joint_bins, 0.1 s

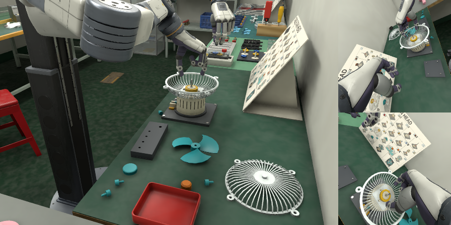R joints 76 29 -93 127 38 -81 78, 429 0 149, 1 -1 -100, 92 40 0, 34, tips 15 13 125, 15 80 125, 7 44 74, -10 40 66, -22 39 59. L joints 37 69 -36 117 91 -65 -24, 461 260 191, 0 -1 -100, -50 87 -1, 24, tips 15 -27 124, 24 -66 126, 7 -67 125, -10 -41 66, -21 -39 60. Torso joints 729. Base. Camera 628 -820 459, -28 83 -48, 95 32 0

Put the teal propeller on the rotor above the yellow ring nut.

128 131 128 128 129 131 125 97 128 124 128 128 133 128 128 128 128 128 128 128 128 128 128 128 128 128 128 128 128 128 65 128 128 128 128 128 128 128 128 128 128 128 128 128 128 128 128 128 128 128
